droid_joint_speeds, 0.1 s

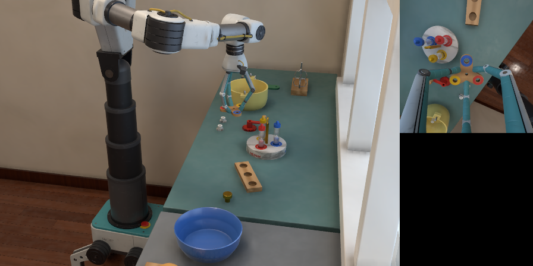R joints 88 37 -100 100 -94 79 62, 473 -85 151, 0 0 -100, -100 -4 0, 31, tips 0 -21 198, 19 11 199, -19 11 199. Torso joints 501. Base. Camera 813 -1703 927, -24 85 -47, 96 27 -1

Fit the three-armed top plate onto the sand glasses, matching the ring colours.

[0.07, -0.14, 0.04, -0.47, 0.14, 0.04, -1.61, 0.91, 0.000, 0.000, 0.000, 0.000, 0.000, 0.000, 0.000, 0.000, 0.000, -0.001, 0.000, 0.000, 0.00]
